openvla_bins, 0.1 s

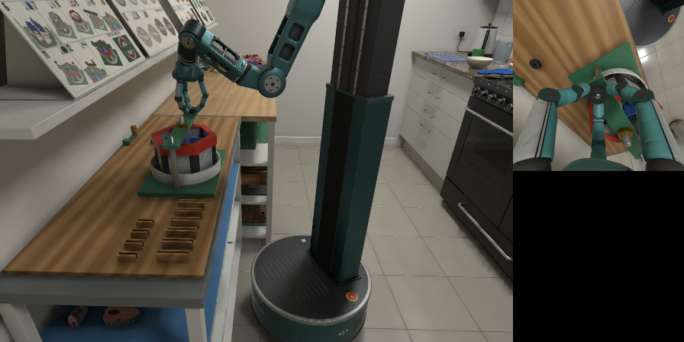R -218 -210 1111, -1 88 47, 48 42 -77, 28, tips 0 -24 152, 19 11 152, -18 11 152. Base. Camera 527, 0 -88 -47

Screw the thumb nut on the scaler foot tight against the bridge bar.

128 128 128 128 128 128 51 128 127 128 129 129 128 127 128 128 128 128 128
